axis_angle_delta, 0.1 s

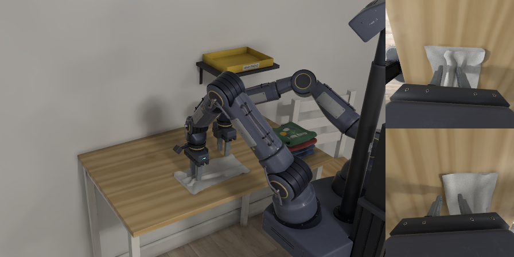R 543 111 46, 0 0 -100, -100 -1 0, 39. L 455 300 38, 1 0 -100, 100 -1 1, 33. Base. Camera -737 1049 985, 75 -46 -47, -51 -86 2

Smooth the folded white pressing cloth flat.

right position: 0.0 0.0 0.0
left position: 0.2 0.1 -1.5
